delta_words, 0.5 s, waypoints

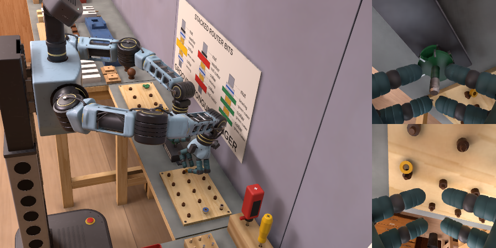R 98 990 1139, -30 94 -14, 61 8 -79, 14, tips 19 -15 109, 19 15 109, -19 15 108, -19 -14 108. L 39 973 1284, -8 99 -14, 97 4 -25, 20, tips 19 18 110, 19 -19 109, -19 -9 105, -19 9 105. Base. Camera 1044, 5 57 82, 100 -9 0

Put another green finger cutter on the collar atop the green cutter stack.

R left 5 down 1 away 16 close 1t500500500i500501500m500500500r500500500 L right 1 tipaway 0 close 15t500499499i500501500m500500500r500500500
